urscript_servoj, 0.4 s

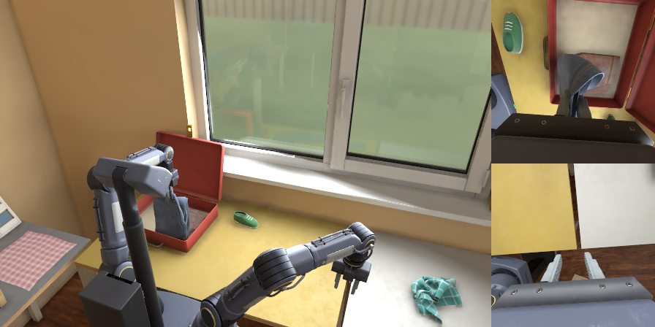R joints -65 -15 -99 84 -26 85 -36, 279 -541 203, 0 10 -100, 1 -100 -10, 44. L joints -14 21 -14 81 -15 79 91, 484 260 210, -1 0 -100, 100 -5 -1, 12. Torso joints 418. Base. Camera -674 -630 1245, 78 35 -52, 39 -92 -3
servoj([-1.1339, -0.2535, -1.7349, 1.4662, -0.4538, 1.4832, -0.6253]) # right
rq_move(153) # right
servoj([-0.2439, 0.3735, -0.2460, 1.4162, -0.2642, 1.3863, 1.5868]) # left
rq_move(228) # left
set_torso([0.418])
set_base([0.000, 0.000, 0.0000])

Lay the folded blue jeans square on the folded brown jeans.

servoj([-1.1314, -0.2529, -1.7339, 1.4665, -0.4528, 1.4830, -0.6268]) # right
servoj([-0.2087, 0.4958, -0.2448, 1.2889, -0.2374, 1.4038, 1.5571]) # left
rq_move(239) # left
set_base([0.000, 0.000, 0.0001])
